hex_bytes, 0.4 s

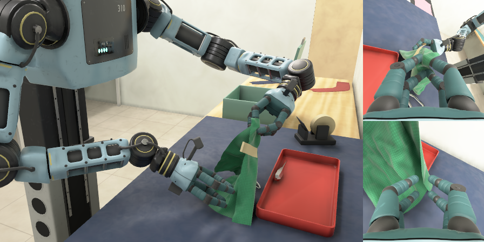R 104 434 665, 88 44 -17, -4 -30 -95, 17, tips 19 -17 131, 19 17 131, -19 17 131, -19 -17 131. L 190 309 761, -63 50 -59, -77 -47 43, 0, tips 17 5 131, 19 -7 133, -19 1 129, -19 9 134. Base. Camera 485, 0 35 94, 100 -1 0

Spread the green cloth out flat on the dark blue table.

83B810927800800800D93800800800800800800800800800800800800800800800800800800FFF800800800800800800800800800800800800800800800
